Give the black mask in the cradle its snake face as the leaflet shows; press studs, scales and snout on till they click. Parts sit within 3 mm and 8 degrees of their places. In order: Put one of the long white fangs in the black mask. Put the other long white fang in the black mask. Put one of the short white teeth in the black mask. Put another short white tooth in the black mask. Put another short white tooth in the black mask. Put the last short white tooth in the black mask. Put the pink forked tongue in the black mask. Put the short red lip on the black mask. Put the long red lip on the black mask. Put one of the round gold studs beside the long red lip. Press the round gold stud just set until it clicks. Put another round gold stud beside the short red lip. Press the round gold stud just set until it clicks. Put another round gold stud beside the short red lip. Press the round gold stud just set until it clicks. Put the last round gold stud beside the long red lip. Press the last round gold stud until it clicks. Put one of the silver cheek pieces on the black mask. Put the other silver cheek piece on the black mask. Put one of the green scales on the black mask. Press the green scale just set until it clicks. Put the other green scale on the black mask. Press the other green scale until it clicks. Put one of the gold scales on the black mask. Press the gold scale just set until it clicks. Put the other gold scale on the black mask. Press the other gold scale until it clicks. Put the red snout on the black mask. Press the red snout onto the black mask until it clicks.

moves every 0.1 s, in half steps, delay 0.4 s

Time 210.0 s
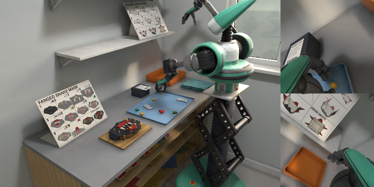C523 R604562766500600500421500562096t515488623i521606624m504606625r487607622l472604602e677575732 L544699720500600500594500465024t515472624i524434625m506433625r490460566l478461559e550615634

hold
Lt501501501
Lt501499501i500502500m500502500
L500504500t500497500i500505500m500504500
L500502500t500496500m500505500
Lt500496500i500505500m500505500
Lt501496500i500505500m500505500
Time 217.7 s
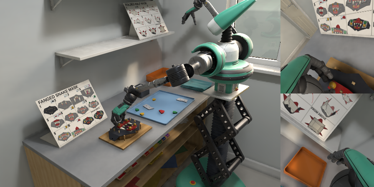C523 R604562766500600500421500562096t515488623i521606624m504606625r487607622l472604602e676575732 L467681565500600500591500541020t514472624i524437625m507437625r490458557l478459552e547593525

L500500500t500497500i500502500m500502500r500501504l500501504
L500502500t500495500i500505500m500504500
L500504500t500495500
L502506500t500495500i500505500m500504500
L502506500t500496500i500505500m500504500
L502506500t500496500i500505500m500504500
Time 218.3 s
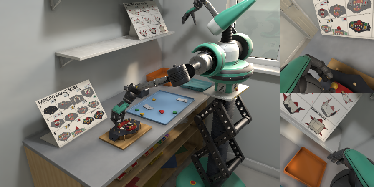C523 R604562766500600500421500562096t515488623i521606624m504606625r487607622l472604602e676575732 L466679565500600500591500541019t515470624i524436625m507436625r490460564l478460558e548593524

L500506500t500496500i500505500m500504500
L500506500t500496500i500505500m500504500
L500508500t500495500i500504500m500504500
L500512500t500497500i499502500m500502500
L502516500t500495498i499503499m499502500l501500499
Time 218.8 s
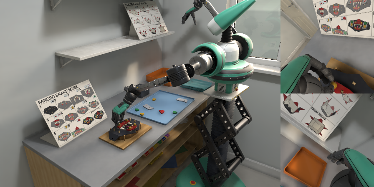C523 R604562766500600500421500562096t515488623i521606624m504606625r487607622l472604602e676575732 L467681565500600500591500541004t515463624i524444625m507443625r490460566l478461560e547593525

L502522500t501488496i498507498m499504499r500499498l501500497
L502526500t502482492i498509496m499507497r500500497
Lt502483493r500500497l501500497
L504524501t502488496i499504498m500504499r500500497l501500497
Lt501494498i499501499m500501501r500500497
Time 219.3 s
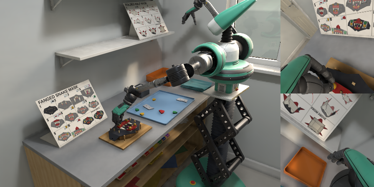C523 R604562766500600500421500562096t515488623i521606624m504606625r487607622l472604602e676575732 L466682565499600500591501541000t515459625i524449626m506448624r490460566l478461560e547593525

L500522498r500499498l500499498
L500520498
L500506498
L500492498
L499476498t501493498i499505499m501501501
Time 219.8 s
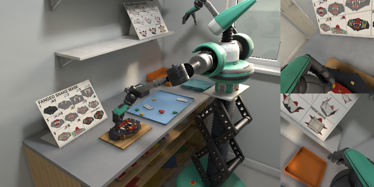C523 R605562766500600500421500562096t515488623i521606624m504606625r487607622l472604602e676575732 L467683565499600500591501541000t515457624i524450625m505450622r490460561l479461555e546593526

L499466498t501491497
L502474500t501490497i499506498m500503499r499499499
Lt501489496i498506497m499504498l500499499
Lt501488496r499499498
Lt502487495i498506498m500505498r500499498l500499499
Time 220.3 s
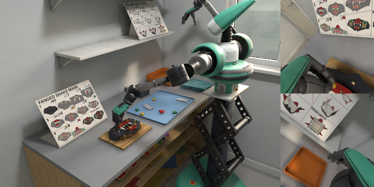C523 R603562766500600500421500562096t515488623i521606624m504606625r487607622l472604602e676575732 L466680565500600500591500541000t515457624i524449625m506449624r491459560l479460554e547593525

Lt502486494i498507497r500499498l500500499
Lt502489496i498507498m500504498r500499497l500499498
Lt501491497i498503499r500500498
Lt501505501i501490503m498508491r500500499l500500499
Lt501521504i500471504m498512475r500501502l501501501
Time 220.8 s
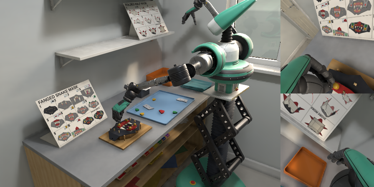C523 R604562766500600500421500562096t515488623i521606624m504606625r487607622l472604602e676575732 L467677565500600500591500541000t515456624i524450625m506449624r490458559l479459553e548592524

Lt498542502i495454500m500509460r500502506l501502503
Lt498548499i494461498m501501464l501502506
Lt500536496i493473495m501494476l500501504
Lt501520496i495487496m501496490r500500502
Lr500500502l500500502
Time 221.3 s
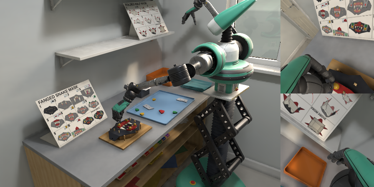C523 R604562766500600500421500562096t515488623i521606624m504606625r487607622l472604602e676575732 L467677565500600500591500541000t516461625i525439628m505457614r490458557l478458551e548592524

Lm500500499r500500502
Lr500500502
L507500514t500494501i499506501r500500502l500501502
L522500538500498500500t500489501i500511501
L536498564500496500500t500488501i500511501
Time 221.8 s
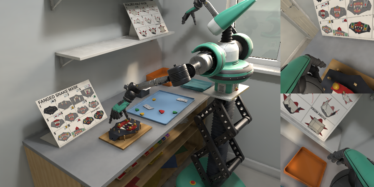C523 R604562766500600500421500562096t515488623i521606624m504606625r487607622l472604602e676575732 L467677565500600500591500541070t515511623i516395624m506456575r490460563l478460557e548592524

L544498582500494500500t500489499i500512496
L548500594498494500500t500489493i500513487
L551500596499494498500t500487485i501514483
L551500596500494498500t500489484i500505490
L551500596500494500500t500496491i500503494e452504556
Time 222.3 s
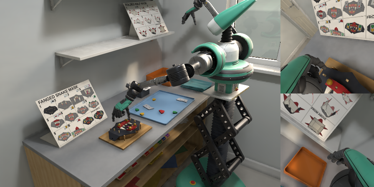C523 R604562766500600500421500562096t515488623i521606624m504606625r487607622l472604602e676575732 L471677572500600500591500542056t515502624i515405625m506456575r490460566l478461560e547593525

L551500596500494500500t500499498i500501500e451502567
L549496596500494500500t500494499i501507498m500500498r500500499l501499498e451498575
L552506594499494498500t500498499i500502499m500500499r500500501l501500500e454504580
L549508596498494500500t501493498i501506498m500500498r500500498l501499498
L548518594500494500500t501502499i500497500m500500501r500500501l500500501
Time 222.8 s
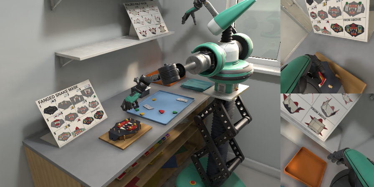C523 R604562766500600500421500562096t515488623i521606624m504606625r487607622l472604602e676575732 L484678598500600500588500547031t516485609i516421609m506456575r490460566l478461560e536595537

L546528591500494498500t500502499
L547540587500496498500
L546550585500496500500
L541556580500496500500e499534600
L538556573500496500500
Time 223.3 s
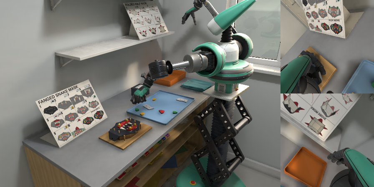C523 R604562766500600500421500562096t515488623i521606624m504606625r487607622l472604602e676575732 L497679623499600500585501552023t516480607i517427607m506456573r490460565l479461558e525596559

L532550563502496500500
L527542550502496500500
L517526533
L507510514
hold
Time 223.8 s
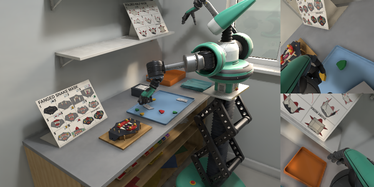C523 R604562766500600500421500562096t515488623i521606624m504606625r487607622l472604602e676575732 L509693646500600499583501556029t516483607i516423608m506456574r490460566l479461560e523605585

hold
hold
hold
hold
L498498500
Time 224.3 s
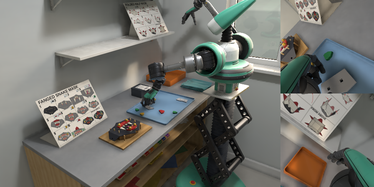C523 R604562766500600500421500562096t515488623i521606624m504606625r487607622l472604602e676575732 L513699653500600500582500558029t516483607i516423608m506456574r490460566l479461560e525610594

hold
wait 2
L506508501
L508516500
L506522499
L502524500
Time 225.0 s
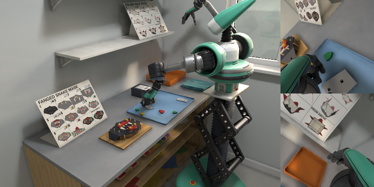C523 R604562766500600500421500562096t515488623i521606624m504606625r487607622l472604602e676575732 L513699653500600500582500558029t516483607i516423608m506456574r490460566l479461560e525610594

L500524500
L500518500
L500508500e501498506
hold
Lt501501500
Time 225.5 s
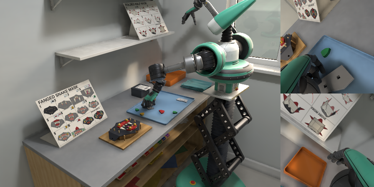C523 R604562766500600500421500562096t515488623i521606624m504606625r487607622l472604602e676575732 L514704653500600500582500558029t516483607i516423608m506456574r490460566l479461560e526612595

hold
Lt501497500i500503500
L500502500t501495500i500505500
hold
L500500500t501496500i501505501
Li501505501
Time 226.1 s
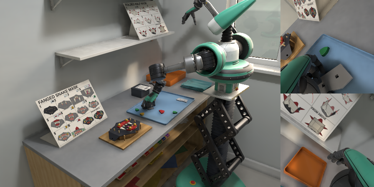C523 R604562766500600500421500562096t515488623i521606624m504606625r487607622l472604602e676575732 L514705653499600500582500558028t516483607i516423607m506456574r490460566l479461560e526613596

Lt500500499i500503499
Lt500492497i501509496m500500497r500500497l500500498
L502494499t501483494i503515492l501500497
L500482498t501481494i503517492m500500497r500500497
L500468500t502479493i504519492m500500497r500500497l501499497
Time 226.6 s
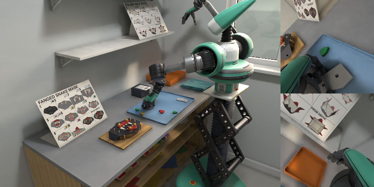C523 R604562766500600500421500562096t515488623i521606624m504606625r487607622l472604602e676575732 L514705653499600500582500558021t517479607i517429608m506456574r490460566l479461560e526613596

L500464500m500500497r500500497
L500474500t501478492m500500497r500500497l500500498
Lt501479491m500500497r500500497l500500498
L500498500
Li501520490m501500497r500499497l500499498
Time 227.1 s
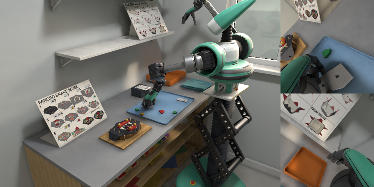C523 R604562766500600500421500562096t515488623i521606624m504606625r487607622l472604602e676575732 L514701653500600500582500558020t517478607i518430607m506456570r490460562l479460556e525611595

L499496496
L491484477500498500500m500500497l500499498
L480470456500496500500
L470456437498494500500m500499498r499499499l500499499e486466437
L466448426498492500500e488462427
